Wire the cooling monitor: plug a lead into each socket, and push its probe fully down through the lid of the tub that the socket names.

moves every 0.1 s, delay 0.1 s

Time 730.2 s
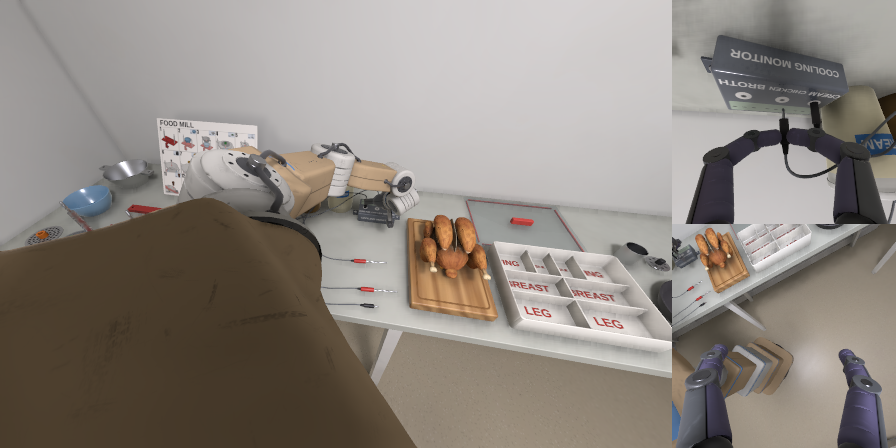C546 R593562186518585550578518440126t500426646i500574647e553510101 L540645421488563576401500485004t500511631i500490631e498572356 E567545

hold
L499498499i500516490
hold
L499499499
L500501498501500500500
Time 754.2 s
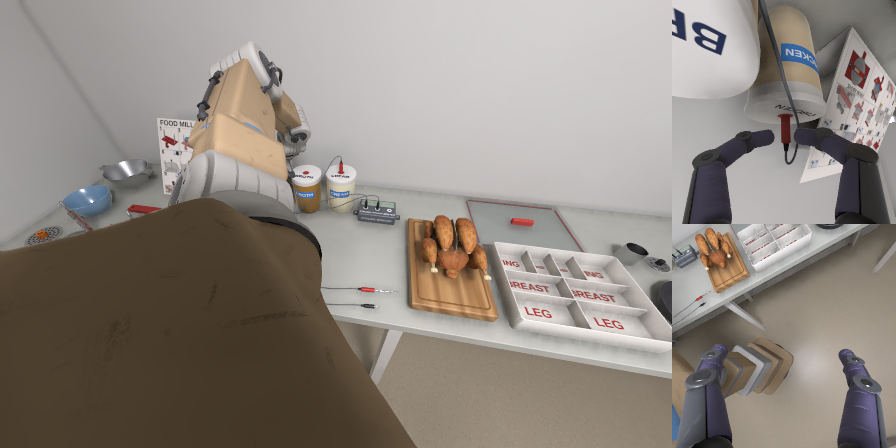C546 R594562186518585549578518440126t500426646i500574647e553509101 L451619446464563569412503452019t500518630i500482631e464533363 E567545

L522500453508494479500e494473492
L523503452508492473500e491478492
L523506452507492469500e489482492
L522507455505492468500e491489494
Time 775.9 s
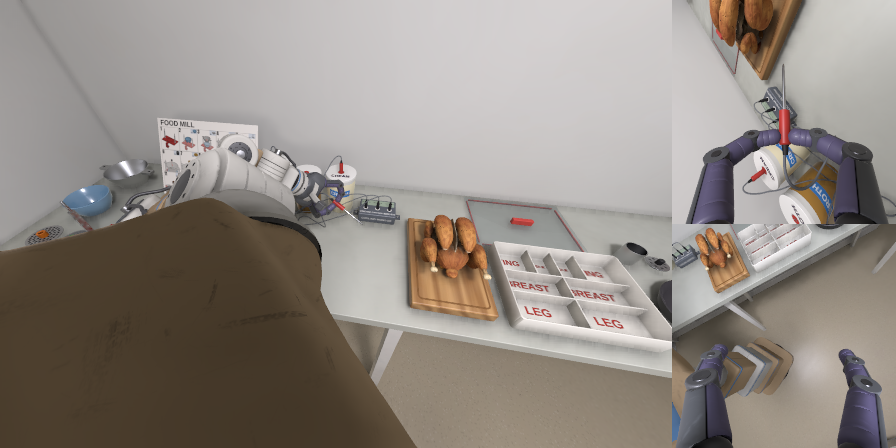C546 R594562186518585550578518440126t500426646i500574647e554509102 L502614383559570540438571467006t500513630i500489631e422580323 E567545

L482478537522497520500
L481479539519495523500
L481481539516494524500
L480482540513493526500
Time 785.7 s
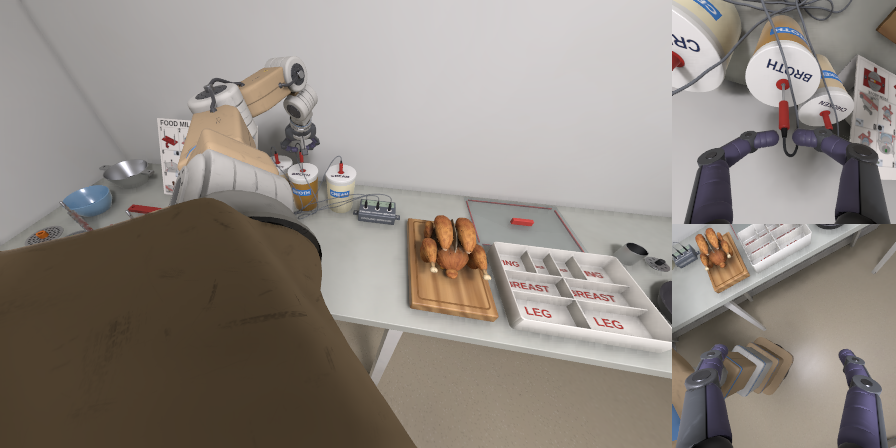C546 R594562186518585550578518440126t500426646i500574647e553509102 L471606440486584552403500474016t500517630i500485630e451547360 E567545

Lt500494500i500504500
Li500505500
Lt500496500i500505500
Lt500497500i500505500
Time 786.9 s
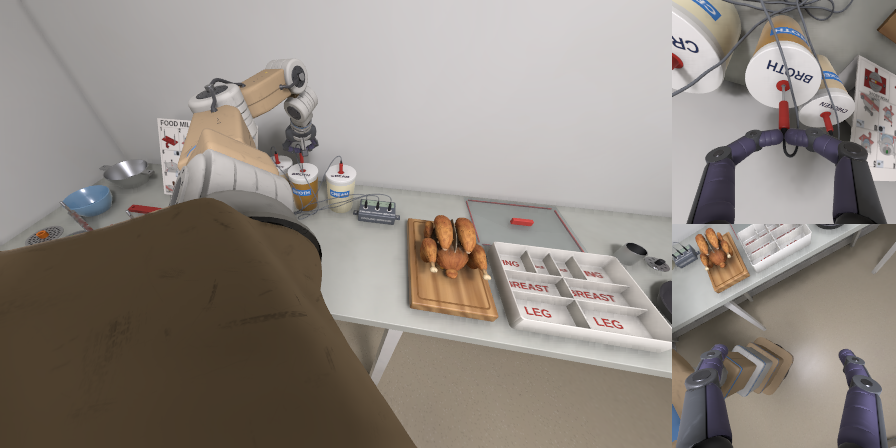C546 R594562186518585550578518440126t500426646i500574647e553509102 L472607440486584553403500474001t500509630i500491631e451547360 E567545

hold
L498503499
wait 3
L498503499
hold
hold
L498504499
hold
L498503499
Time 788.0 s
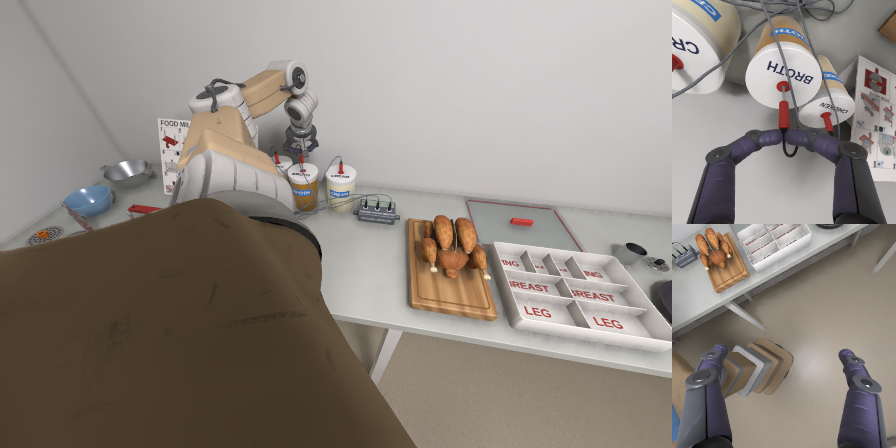C546 R594562186518585550578518440126t500426646i500574647e553509102 L472608441486584553403500474001t500509630i500491631e451547361 E567545

hold
hold
L498504499
hold
L498503499
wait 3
L498505499
L498508499
L498509499
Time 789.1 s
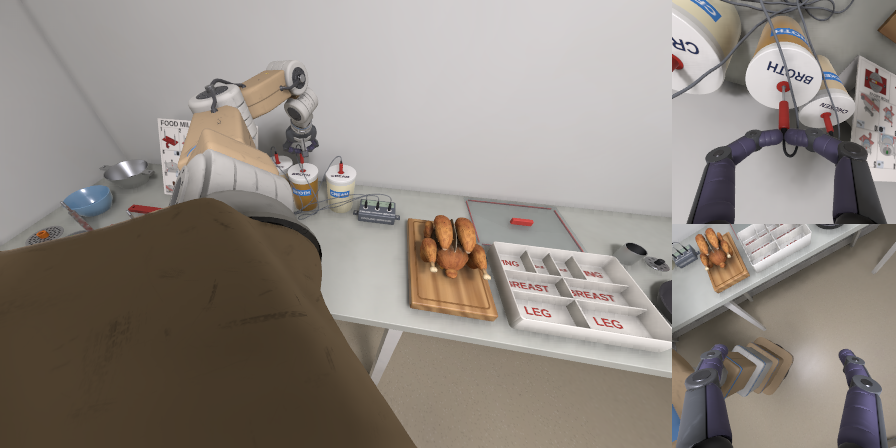C546 R594562186518585550578518440126t500426646i500574647e553509102 L472608441486584553403500474001t500509630i500491631e451547361 E567545

L498510499
L497511500
L497511500
L498510500
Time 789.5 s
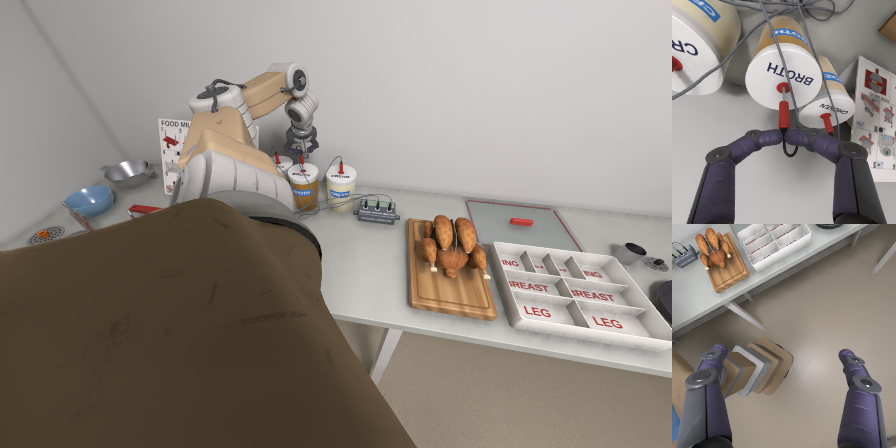C546 R594562186518585550578518440126t500426646i500574647e554509103 L472609441486583553403500474001t500509630i500491631e451547361 E567545

L498508499
L499508499
L499508499
L499508499
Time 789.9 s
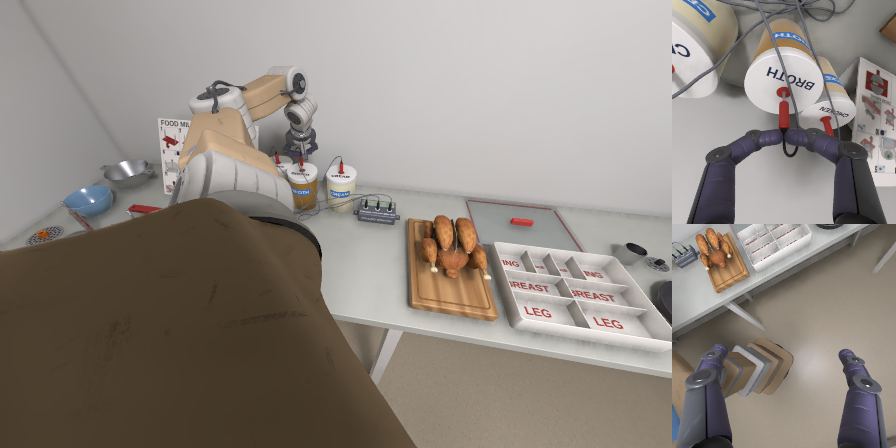C546 R594562186518585550578518440126t500426646i500574647e554509102 L471611441486584553403500474001t500509630i500491631e451548361 E567545

L499508499
L498508499
L498508499
L498508499
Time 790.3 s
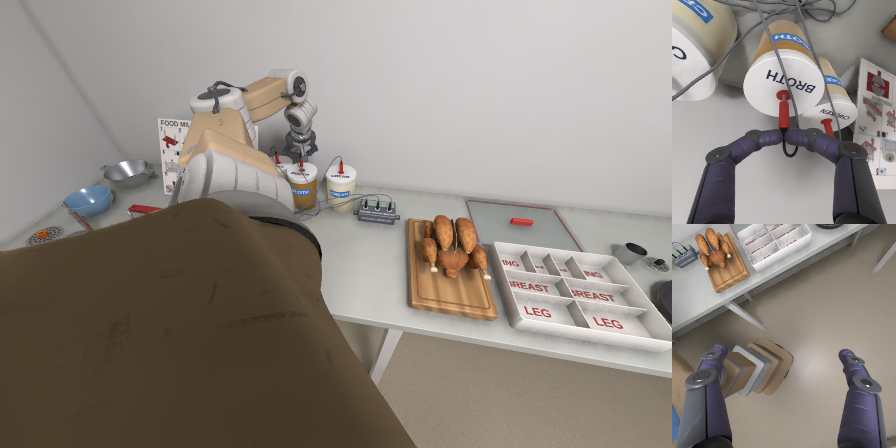C546 R594562186518585550578518440126t500426646i500574647e554509102 L471612441486584553403500474001t500509630i500491631e451548360 E567545

L499507499
L498508498
L498508498
L498508499
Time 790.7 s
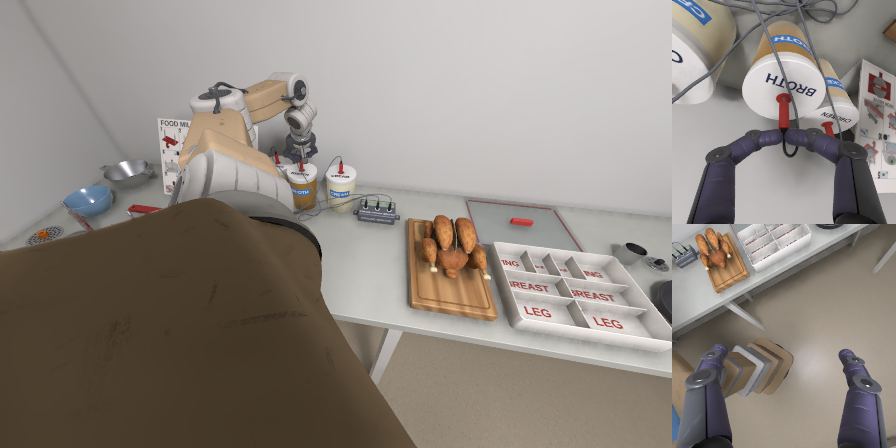C546 R594562186518585550578518440126t500426646i500574647e554509102 L471614441486584553403500474001t500509630i500491631e451549360 E567545

L498507499
L498507499
L498508498
L498508498
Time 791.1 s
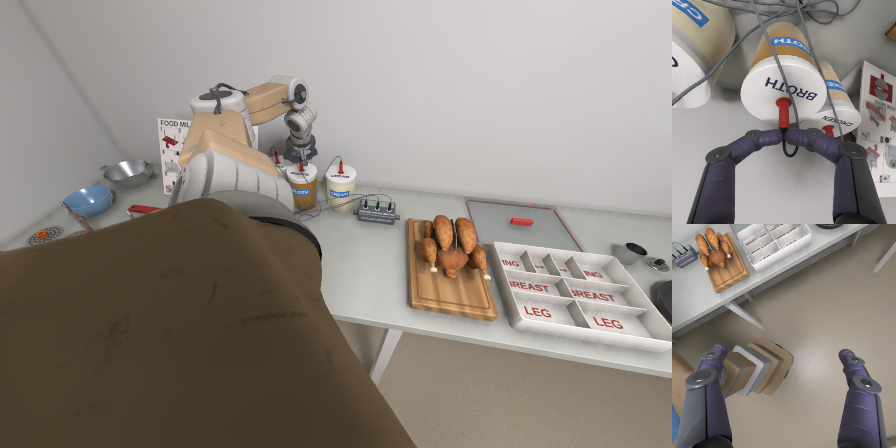C546 R594562186518585550578518440126t500426646i500574647e553509102 L470616441486584553403500474001t500509630i500491631e451549360 E567545

L498508498
L498509499
hold
hold
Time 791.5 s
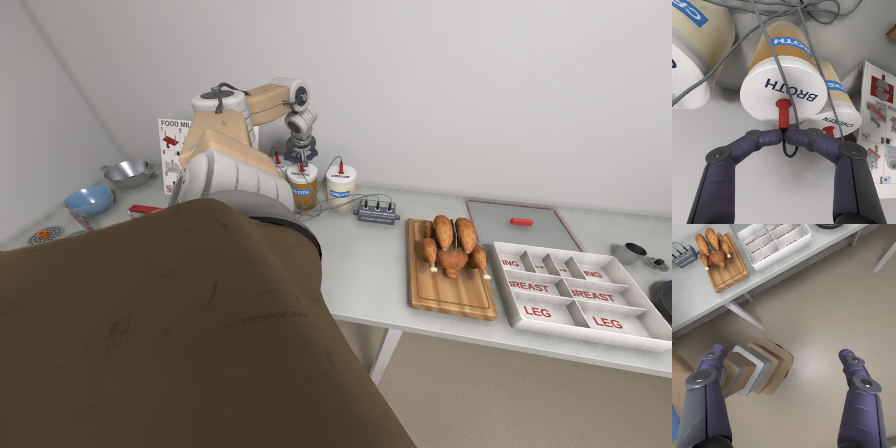C546 R594562186518585550578518440126t500426646i500574647e554509103 L471616442486583553403500474001t500509630i500491631e451548361 E567545

hold
L499503500t500481485i500529475
L498505499t500492492i500516487
L498504498t500505499i500497497
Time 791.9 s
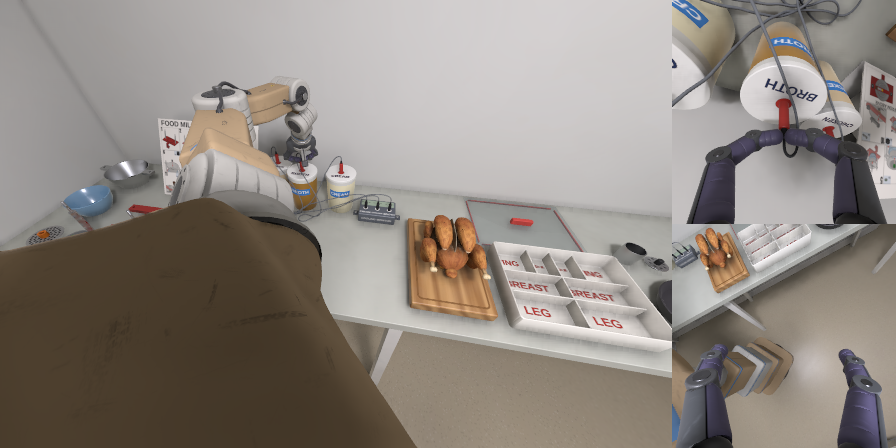C546 R594562186518585550578518440126t500426646i500574647e554509102 L471616442486584553403500474001t500509630i500491631e451548361 E567545

L498502497t500510501i500490500
L498498495t500511502i500488501
L500492495t500507501
L500493496t500502500i500496501
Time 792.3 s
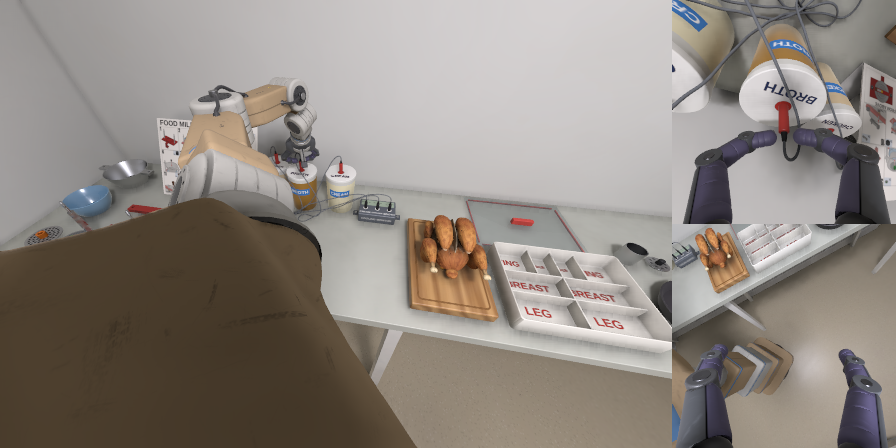C546 R594562186518585549578518440126t500426646i500574647e553509101 L470616440486584552403500474019t500519631i500483630e450549359 E567545

L500496497
Li500501500
Lt500499500
L499497498t500505500i500495500
L499490493t500511500i500488500
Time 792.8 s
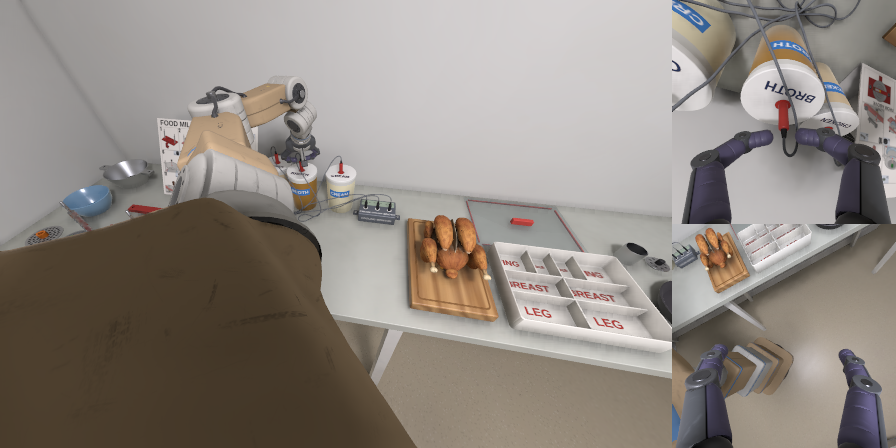C546 R594562186518585550578518440126t500426646i500574647e553509102 L471615440486584552403500474022t500520630i500481631e450550359 E567545

L499482486501500500500
L494476479504501501500
L486473475509503503500e471520482
L478473473516506504500t500501500e459523470
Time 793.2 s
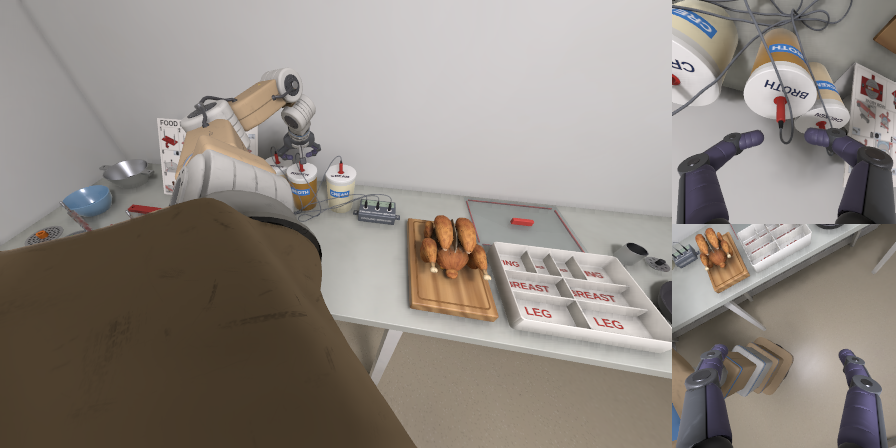C546 R594562186518585549578518440126t500426646i500574647e553509101 L469608433486582556403501475044t500530630i500470631e442557354 E567545

L472476473522508505500e452532455
L469480474525509504500e452546436
L469485475524509503500e461556419
L469488476521507503500e476555414
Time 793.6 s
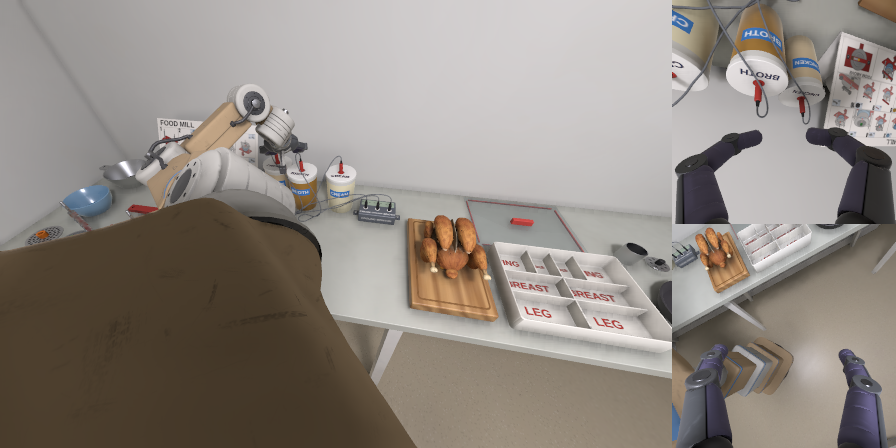C546 R594562186518585549578518440126t500426646i500574647e554509102 L458599424490560580401501487045t500531630i500469631e423575329 E567545

L471488477519505502500e492547421
L477490482514504502500e499531440
L483493487510503501500
L491496493
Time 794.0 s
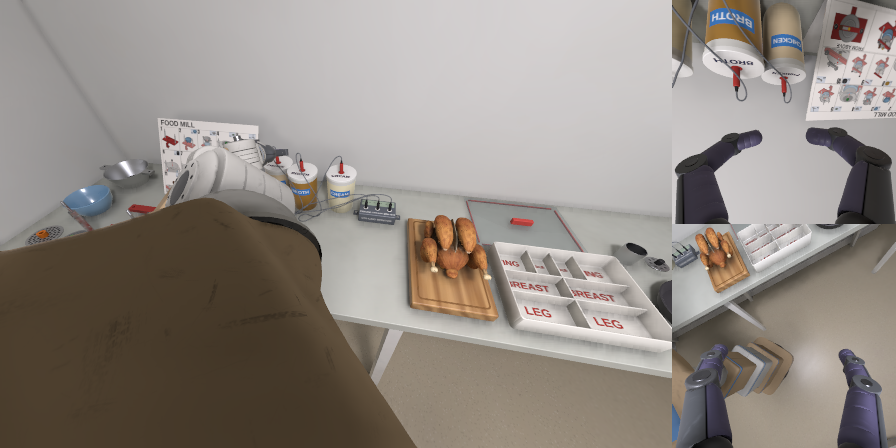C546 R594562186518585550578518440126t500426646i500574647e554509102 L447595416495540591400500495045t500531630i500469631e421588305 E567545

hold
L500499500501500500500
hold
L500499500
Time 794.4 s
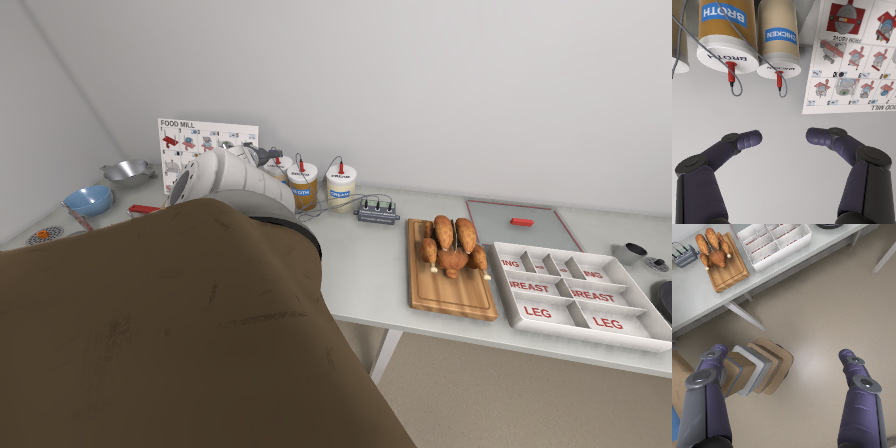C546 R594562186518585550578518440126t500426646i500574647e554509102 L446594415496537593400500495045t500531630i500469631e421589303 E567545

hold
hold
L500499500
L500499501
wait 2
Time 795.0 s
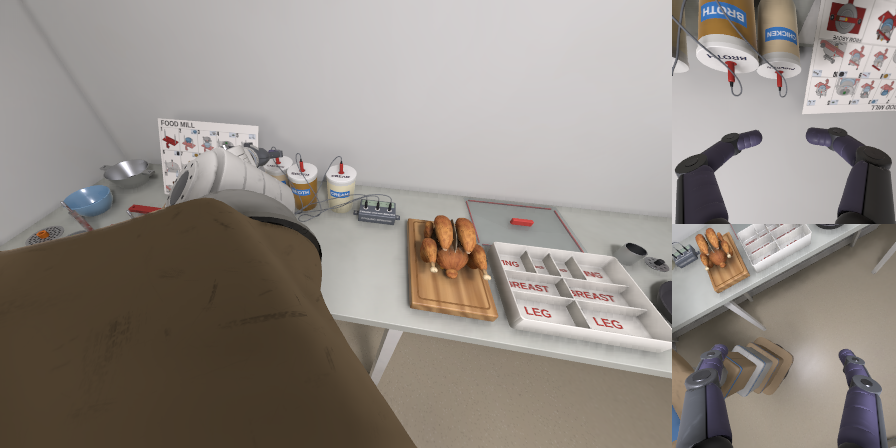C546 R594562186518585550578518440126t500426646i500574647e554509102 L446594415496537593400500495045t500531630i500469631e421589303 E567545

hold
hold
hold
hold
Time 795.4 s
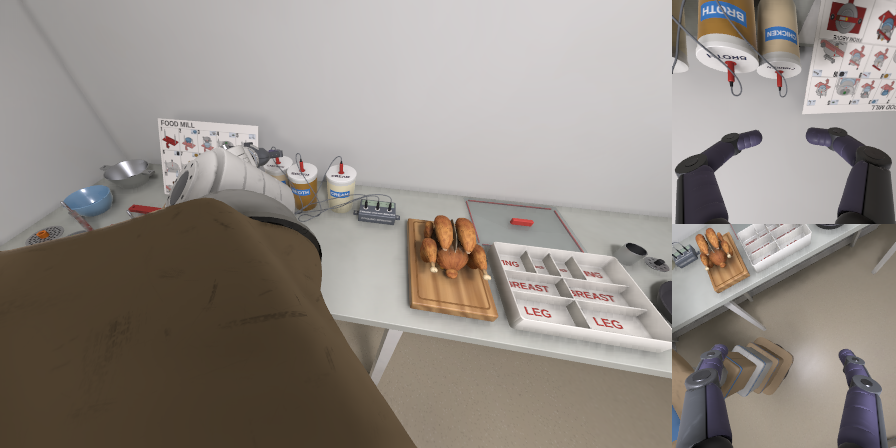C546 R594562186518585550578518440126t500426646i500574647e554509102 L446594415496537593400500495045t500531630i500469631e421589303 E567545

hold
hold
hold
hold
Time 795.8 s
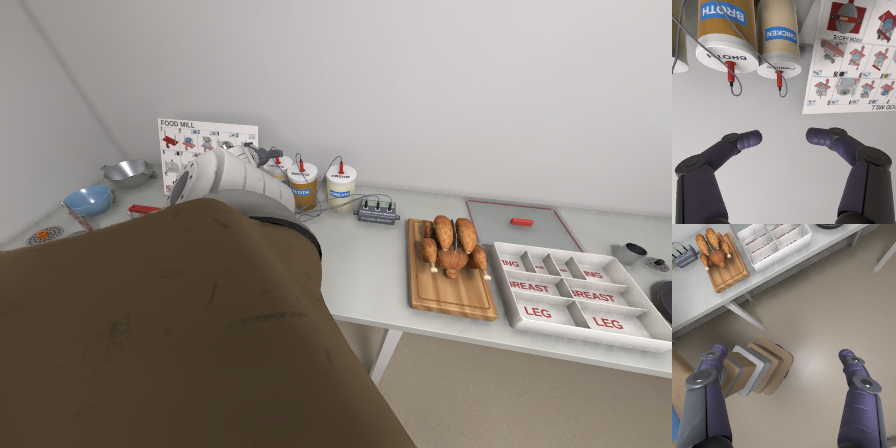C546 R594562186518585550578518440126t500426646i500574647e554509102 L446594415496537593400500495045t500531630i500469631e421589303 E567545

done
